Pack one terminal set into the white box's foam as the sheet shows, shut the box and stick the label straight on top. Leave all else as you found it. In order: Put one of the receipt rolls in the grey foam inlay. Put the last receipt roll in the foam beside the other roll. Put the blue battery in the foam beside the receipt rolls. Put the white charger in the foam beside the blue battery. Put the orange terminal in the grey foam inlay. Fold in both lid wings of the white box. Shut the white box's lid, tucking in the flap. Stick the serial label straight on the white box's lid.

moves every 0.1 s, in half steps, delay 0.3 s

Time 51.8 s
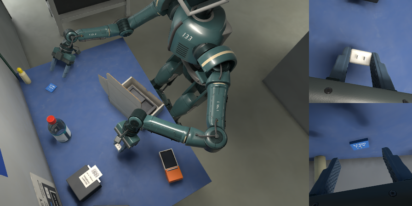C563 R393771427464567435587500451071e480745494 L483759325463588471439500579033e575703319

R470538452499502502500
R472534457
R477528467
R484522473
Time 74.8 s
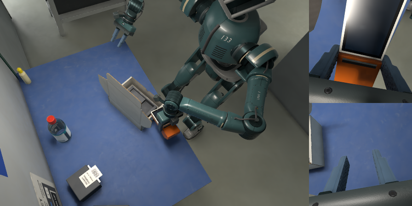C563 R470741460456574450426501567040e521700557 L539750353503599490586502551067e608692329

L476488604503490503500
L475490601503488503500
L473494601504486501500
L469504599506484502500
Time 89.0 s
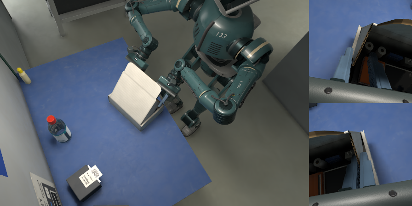C563 R485750411446562444431506573002e492729513 L527749379449563441422495562026e586694346

L505494497536500506500e566510461
L502496494536500506500
L502494494536500506500
L502494494537500508500
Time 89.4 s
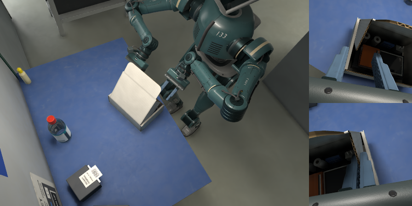C563 R485750411446562444431506573002e492729513 L534741384446570453425486565040e593685343

L502494494537500508500
L504494495536500506500
L502494494536500506500e568512485
L502492494535500508500
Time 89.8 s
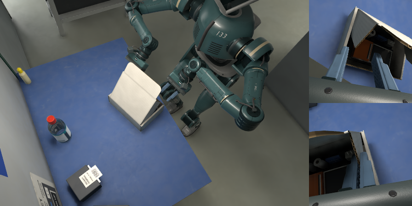C563 R485750411446562444431506573002e492729513 L534740383443578474426465557040e608689336

L502490494535500508500
L502492494536500506500
L503492492535500508500
L503490492537500508500
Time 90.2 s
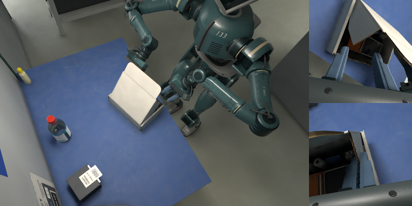C563 R485750411446562444431506573002e492729513 L535739382439579495428447545040e623692333

L503490492535500508500
L502490494536500506500
L502488494536500506500
L503488492535500508500
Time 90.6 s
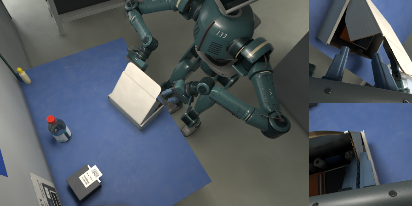C563 R485750411446562444432506573002e492729513 L535737381435574516431434529040e635695332

L503490492535500508500
L503488492536500506500
L504488493536500506500
L503488491537500508500
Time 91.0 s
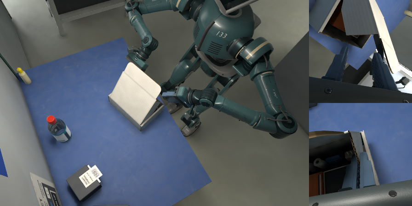C563 R485750411446562444431506573002e492729513 L536735380432564535434425510040e644698333

L503488491537500508500
L503486492536500506500
L503486492536500506500
L503488491535500508500
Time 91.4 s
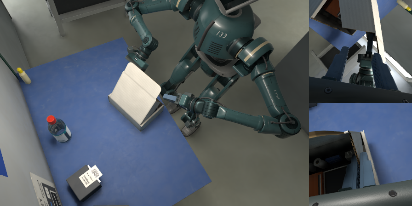C563 R485750411446562444432506573002e492729513 L537732378429549551438422488040e649702335

L503488491535500508500
L503486491536500506500
L503484491536500506500e503514503
L497486495538500506500
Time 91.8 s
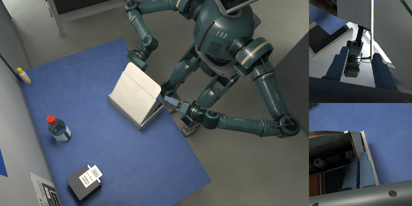C563 R485750411446562444432506573002e492729513 L537729376427530561442426467040e652707336

L489486503534500507500
L472492522523500506500
L456496538512500502500
L447498545
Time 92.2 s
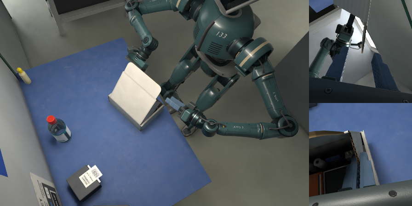C563 R485750411446562444432506573002e492729513 L538726374426509567445435448040e653711337

L450500542
L470500528
hold
hold
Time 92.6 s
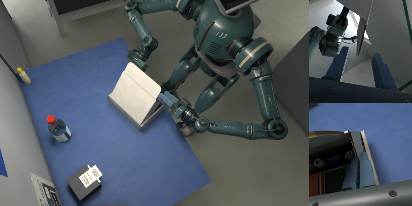C563 R485750411446562444432506573002e492729513 L529724381426500567446440441040e644717336

L501500498500500500460
hold
L500500500
hold
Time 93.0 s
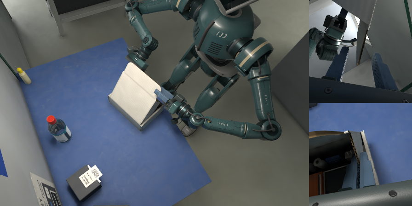C563 R485750411446562444432506573002e492729513 L525724385426500567446440441040e640718336

hold
hold
hold
hold
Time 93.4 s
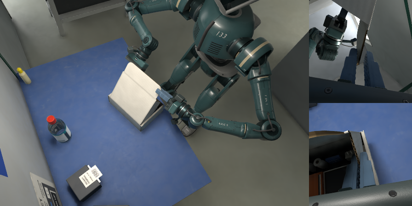C563 R485750411446562444432506573002e492729513 L525724385426500567446440441009e640718336

R500502500498500499524
hold
hold
hold
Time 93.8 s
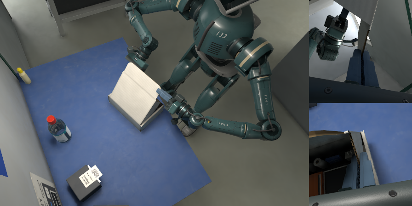C563 R485750411446563444432506573002e492729513 L526725385427500568445440441002e640718336

hold
hold
R512484515502498501500
R531458540505492504500
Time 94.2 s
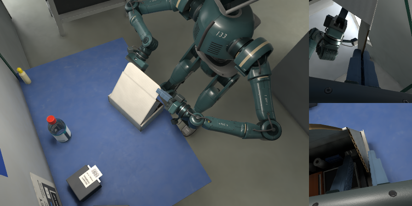C563 R485750411446562443432507573026e492729513 L525724385426501568446440441002e640717336

R519446557506490506500
R480452561504492506500
R441464550504494501500
R418472531506498496500
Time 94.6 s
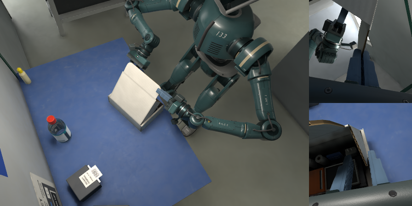C563 R488746415447563443430505571026e492727516 L525724385426501568446440441002e640717336

R415478501512500489500
R432482464521500482500e473480442
R449482439526498479500e465480396
R460484430528498478500e470478382
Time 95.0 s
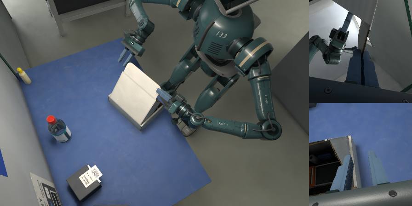C563 R478737426449564443427502568026e492717529 L525724385426501567446440441002e640717336

R467488428527498477500
R476490427527500477500
R499500426526500479474
R533518427523500482500
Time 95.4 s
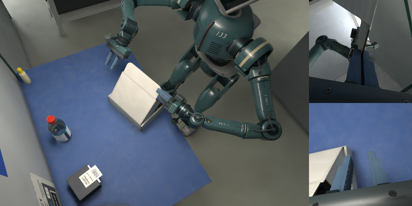C563 R465733415460580455426501567026e486713511 L525724385426501567446440441002e640717336

R557532431518500485500
R570538437513502487500
R574540443512502489500
R578544444512500489500
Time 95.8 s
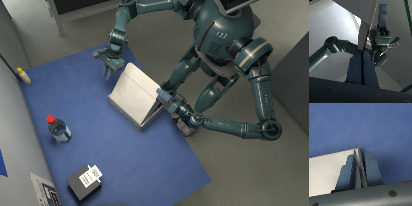C563 R466734399475592471425500566012e486708485 L525724385426501567446440441002e640717336

R567538457509500492500
R547530478506500496500
R530524498503500497500
R522522510
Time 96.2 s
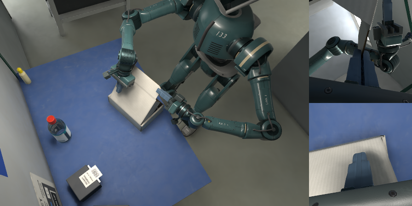C563 R482743386484597481426501567000e492709469 L525724385426501567446440441002e640717336

R515516513
hold
R503504503
hold
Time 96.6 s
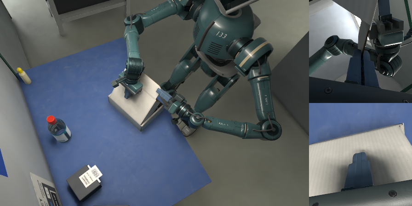C563 R490748384486598484426500567000e494712466 L525724385426501567446440441002e640717336

hold
R501506503 L501504503490498511500
L506510506478498522500
R503506505 L508514509472498527500
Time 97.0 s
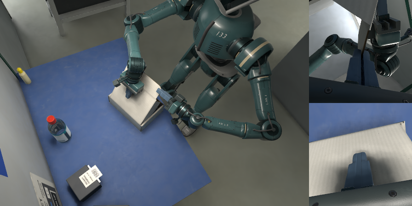C563 R491749384486598483426500567000e494712466 L526725385427501568445440442002e640718336

R503504505500500500500 L506514506472498527500
L506516506470498526500
R501506503 L504516506470498528500
L504518506470498528500
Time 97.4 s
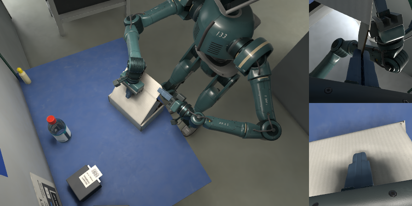C563 R491749385486598483426501567000e494713467 L527727387427500568455425452002e641720337

R503504503 L503518505470498528500
R503504503 L503520503470498526500
R501506503500500500500 L501520503470498526500
R501506503 L501520503470498528500
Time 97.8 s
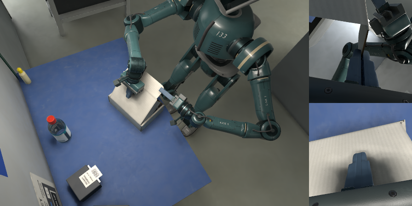C563 R491749385485597483426501567000e493713467 L529730389427500568471410469002e643724338

L501522503470498528500
R503504503 L500522500470498526500
R501504503500500500500 L498520499470498526500
R501506503 L498520499470498526500
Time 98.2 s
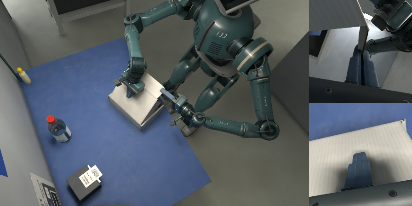C563 R492750385485597482426501567000e493713468 L530734390427500568489401488002e644728340

R501506503 L498520499470498526500
R503504503500500500500 L497520497472498527500
R503504503 L497520497470498526500
R501506503 L495520496471496524500
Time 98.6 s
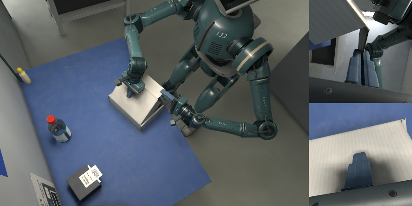C563 R492750386485597482426501567000e493714468 L531738391427500568508401509002e645732343

R501506503 L495520496470496526500
R501504503500500500500 L493518496470498526500
R501504504 L493518496472498527500
R503506505500498500500 L495520496473498525500
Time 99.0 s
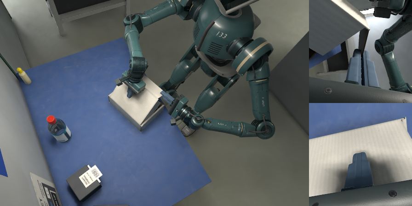C563 R492750386484597482426501567000e493714469 L531742391427500568526408528002e646736345

R504508506 L496522499470496526500
R504508506499500502500 L496524499470496526500
R504508506 L496522499470498526500
R504508506 L497522497471498524500e498514512
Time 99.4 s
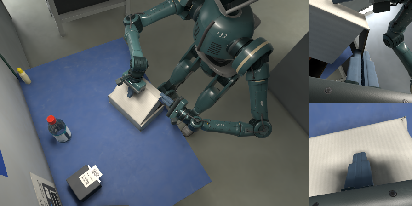C563 R493751387484597481425501567000e493715469 L531746390427500568543422546002e646741348

R503510505498500499500 L497522497471498524500e498514512
R503510505497500501500 L497522497471498524500e497516514
R504510506 L496522499473498523500
R506510506499500502500 L498524499474498521500
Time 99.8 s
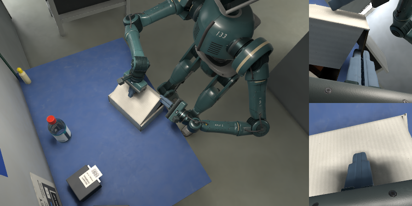C563 R494752388483597480426500567000e492715471 L531750390426500567555442560002e646745352

R506512506497500501500 L498526499474498521500
R504512506497500501500 L497526501475500519500
R504512506499500502500 L499526502477500518500
R504512506499500504500 L499524502480498516500
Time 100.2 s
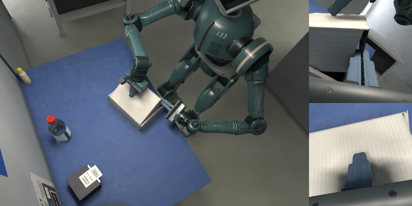C563 R495754389481596479426500567000e492717472 L530755390426499567563464569002e646749355

R504512506497500501500 L501520503483498513500
L499512502489498509500
R499504502500500500500
L500500500
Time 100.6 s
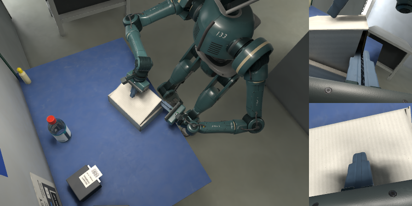C563 R496756390480595477426500567000e492718474 L531761390426499567566482573002e645753359

hold
L498500499496498501500
R501504503 L500508500492498506500
R503508503497500501500 L500516500489498509500
L501512498491498508500
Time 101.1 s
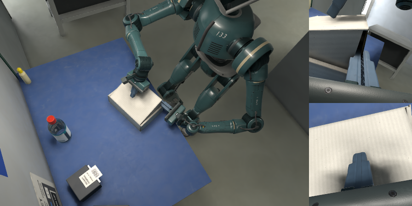C563 R496757390480595477426501567000e492719475 L531762391426499567567485573002e645754360

L498506499493498502500
hold
hold
L500502500499498496510
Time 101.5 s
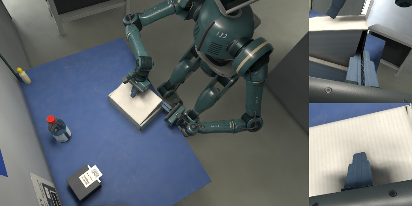C563 R496757390479595475426501567000e492720476 L531763391426498568567491573002e645755362

L502500501505498491506
hold
L498502499
L502502501
L508500496
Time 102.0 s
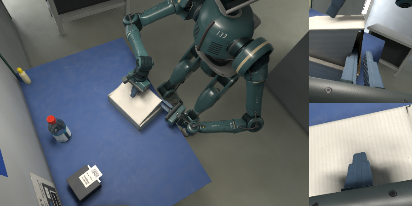C563 R496757390479594475426501567000e492720476 L531763391426499567567487574010e646754361

L520500484503500499500
R500506500 L534498469
R501512503499500502500 L541496461503500497500
R503520505497500503500 L546492458506500494500
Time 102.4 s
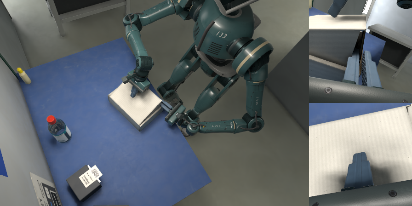C563 R496757391479595475426501567000e492720476 L531763390426500567566487574007e646754361

R504524506497500503500 L554486453512500489500
R504526506497500503500 L557482449517500487500
R503526503497500503500 L536486468511500491500
R503524503497500503500 L512494489
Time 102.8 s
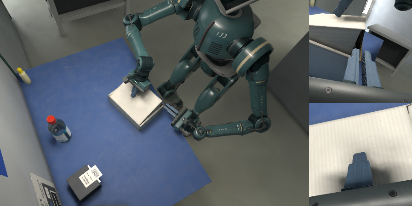C563 R497759391478594474426501567000e492721477 L540762383425500567566482573007e654750359

R501522503497500503500
R501522503497500503500
R501516503
hold
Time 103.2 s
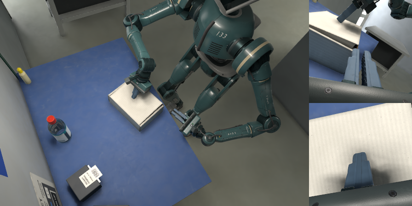C563 R498763392475593472426501567000e492723479 L548759376425500567564472572007e660744357

hold
R499474502 L488498492512490496500
R497446503501498496500 L476494484524480491529
R480430510502492488500 L473492480527476488500
